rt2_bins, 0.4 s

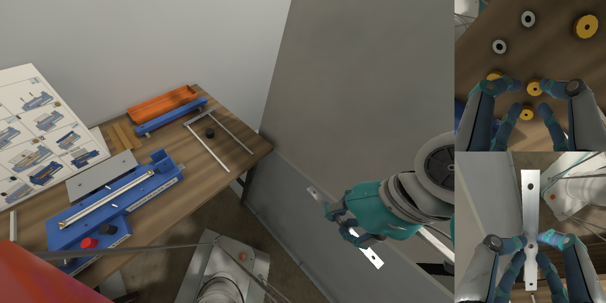R 281 -174 126, 0 -1 -100, -8 100 -1, 20, tips 0 -14 122, 19 0 123, 0 19 123, -16 0 123. L -86 471 48, -1 -1 -100, -90 43 1, 34, tips 0 24 123, 23 0 123, 0 -23 123, -23 0 123. Base. Head 20 55. Camera 143 25 454, 54 20 -82, 34 -94 0

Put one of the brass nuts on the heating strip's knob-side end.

0 128 128 128 128 128 128 246 128 128 128 128 128 128 128 128 128 128 128 128 129 131 123 129 128 129 186 128 128 128 128 128 128 128 128 128 128 128 128 128 128 128 128 128
